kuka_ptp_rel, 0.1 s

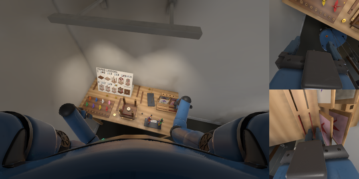R joints 31 9 73 3 -75 -109, 455 -432 65, 14 -2 -99, 97 -22 14, 15. L joints 40 -13 131 0 -112 -40, 292 396 254, 9 8 -99, 0 -100 -8, 94. Torso joints 839. Base. Camera 100 0 965, 54 0 -84, 0 -100 0

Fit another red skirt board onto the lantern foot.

R: PTP_REL {A1 0.02, A2 0.09, A3 -0.27, A4 0.00, A5 0.18, A6 -0.03}
